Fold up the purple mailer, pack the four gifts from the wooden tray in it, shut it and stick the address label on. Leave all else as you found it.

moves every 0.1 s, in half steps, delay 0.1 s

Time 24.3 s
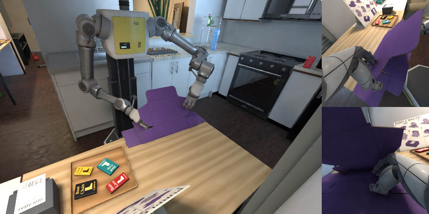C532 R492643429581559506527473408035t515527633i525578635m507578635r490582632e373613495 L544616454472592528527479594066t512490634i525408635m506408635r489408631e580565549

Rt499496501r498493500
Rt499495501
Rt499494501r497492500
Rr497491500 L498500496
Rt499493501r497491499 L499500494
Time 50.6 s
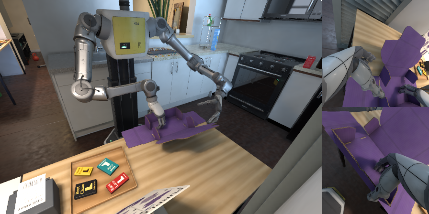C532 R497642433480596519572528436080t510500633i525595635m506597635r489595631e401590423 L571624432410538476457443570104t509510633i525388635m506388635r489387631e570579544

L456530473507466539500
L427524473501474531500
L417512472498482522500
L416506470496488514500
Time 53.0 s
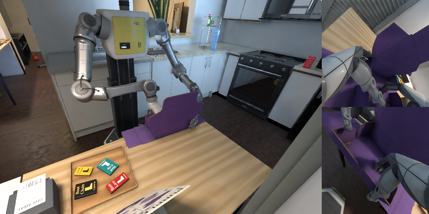C532 R497642433480596519572528436080t510500633i525595635m506597635r489595631e401590423 L540630434415509449448471581104t507526626i526378631m506374634r487376628e542603563

hold
Li500494497
Li501495497
Li502495498
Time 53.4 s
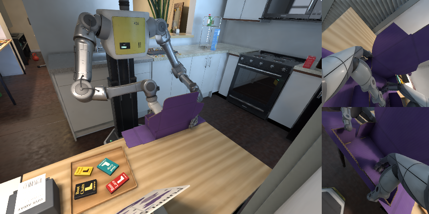C532 R497642433480596519572528436080t510500633i525595635m506597635r489595631e401590423 L540630434415509449448471581104t507526626i526375629m506374634r487376628e542603563

Li502501500
Li501503502
Li500506503
L498498501i499505503
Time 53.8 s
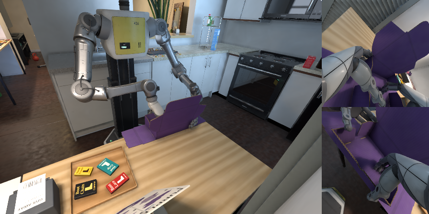C532 R497642433480596519572528436080t510500633i525595635m506597635r489595631e401590423 L540630434415509449448471581104t507526626i527374629m506374634r487376628e542603563

Li498505503
L496498500i498505503
Li498505502
Li499503501
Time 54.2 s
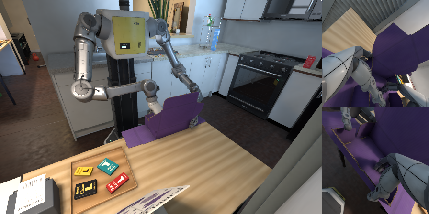C532 R497642433480596519572528436080t510500633i525595635m506597635r489595631e401590423 L540630434415509448448471581104t507526626i526380632m506374634r487376628e542603563

L494506501497500499500i500503501
L492514506493500495500i501504502
L490518507489500492500i501506503
L493518504486500491500i501505502
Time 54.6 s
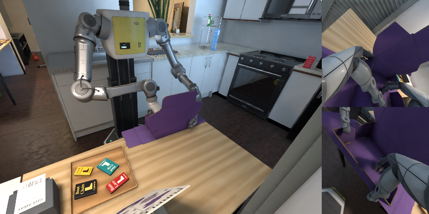C532 R497642433480596519572528436080t510500633i525595635m506597635r489595631e401590423 L539632435415509448447475581104t507526626i527381632m506374634r487376628e541603563

L491514500488502495500i500498499
Rt500503501i500504500m500503501r500505500 L489512497494502497500i499492497
Ri500505500 L489512497t500499500i498490496
Rt500501500i499506500m500504501 L491512500t500498501i498492496
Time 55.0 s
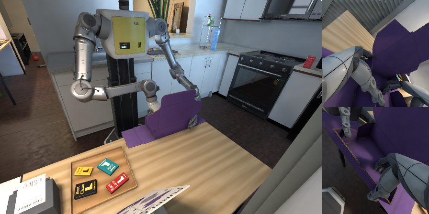C532 R497642433480596520572528436078t511502634i525595635m507597635r489597632e401590423 L538633434415509448448480583104t507526627i527377631m506374634r487376628e538605562

Ri499507500r500502500 Lt501496502i499494497
Ri499508500m500505501 Lt501494503i500499500
Ri499509499m500505501 Li501506503
Ri499509499m500505501
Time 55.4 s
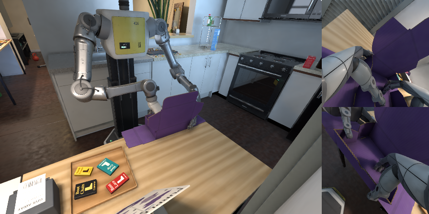C532 R497642433480596520572528436079t511502634i525596636m506598635r489600632e401590423 L538633434415509449448479583104t507523628i525372628m506374634r487376628e538605562

Ri499510499m500506501
R492512498i499511499m500506501
R491482500503504505500t500498500i499513498m500508501r500502500
R490444503504506500500i499513498m500508501
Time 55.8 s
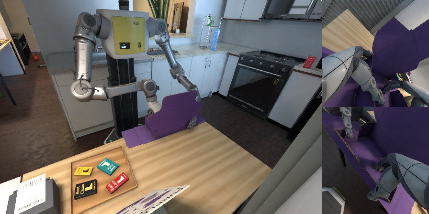C532 R496641434479596520572529437082t511502634i524600636m506600635r489600632e401590423 L538633434415509449448479583104t507523628i526376630m506374634r487376628e538605562

R494404506506514486500i500502500m500502500e484488486
R480394504506520472500i501495501m500497499
R434432492505524468500i501493501
R388478478506526465500m500497500
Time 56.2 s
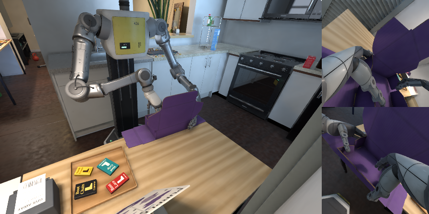C532 R494623435494597524569521431088t510500634i525605635m506604635r489602632e397589421 L538633434415509448448479583104t507524627i526376630m506374634r487376628e538605562

R361504470506526465500
R357508470506526465500e291480575
R358508471506526465500i500499500
R372506473505522468500
